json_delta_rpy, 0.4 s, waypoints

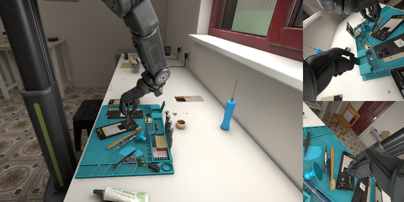R 262 -296 830, -7 5 -100, -99 10 8, 0, tips 15 33 104, 20 45 105, 5 46 104, -9 36 47, -18 35 43. L 421 -120 842, -6 0 -100, -13 99 1, 0, tips 28 -65 79, 24 -89 104, 5 -33 54, -8 -32 49, -18 -31 46. Base. Camera 189 -866 1180, 24 86 -45, 96 -26 2

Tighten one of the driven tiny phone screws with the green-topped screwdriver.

{"right": {"position": {"x": -1.3, "y": 2.5, "z": 3.7}, "rotation": {"roll": -0.6, "pitch": -0.5, "yaw": 26.6}, "thumb": {"thumb_x": -1.2, "thumb_y": 5.0, "thumb_z": -2.0}, "index": {"index_x": -1.2, "index_y": -3.5, "index_z": -1.3}, "middle": {"middle_x": 0.0, "middle_y": -1.9, "middle_z": -1.0}, "ring": {"ring_x": 0.0, "ring_y": 0.0, "ring_z": 1.0}, "little": {"little_x": 0.0, "little_y": 0.0, "little_z": 1.0}}, "left": {"position": {"x": -0.1, "y": 0.3, "z": 0.1}, "rotation": {"roll": -0.1, "pitch": 0.0, "yaw": 0.0}, "thumb": {"thumb_x": 0.1, "thumb_y": -0.1, "thumb_z": -0.2}, "index": {"index_x": 0.4, "index_y": -3.2, "index_z": -1.9}, "middle": {"middle_x": 0.0, "middle_y": 0.0, "middle_z": -0.1}, "ring": {"ring_x": 0.0, "ring_y": 0.0, "ring_z": -0.1}, "little": {"little_x": 0.2, "little_y": 0.0, "little_z": -0.1}}}
